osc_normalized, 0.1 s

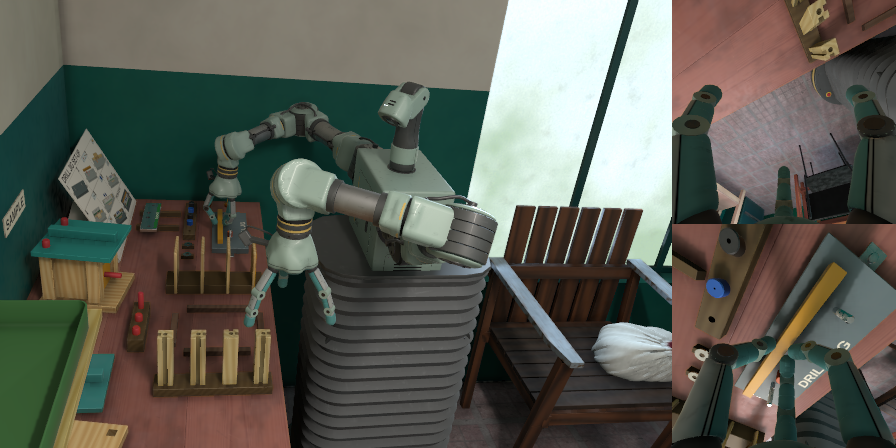R 427 -408 44, 8 1 -100, -100 -1 -8, 14, tips 0 -19 147, 7 10 143, -8 9 143. L 340 419 288, 0 0 -100, 0 -100 0, 142, tips 0 82 147, 71 -41 147, -71 -41 147. Base. Camera 502 1395 946, -21 -87 -44, -98 18 10

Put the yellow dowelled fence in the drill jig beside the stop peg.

[0.043, 0.009, 0.007, -0.004, 0.057, -0.021, 0.70, 0.000, -0.009, 0.000, 0.018, 0.009, 0.002, -0.014, 0.008, 0.003, -0.006, 0.000, 0.002, 0.000, 0.000, 0.000, -1.00, 0.000, 0.000, 0.000, 0.000, 0.000, 0.000, 0.000, 0.000, 0.000, 0.000, 0.000, 0.000]
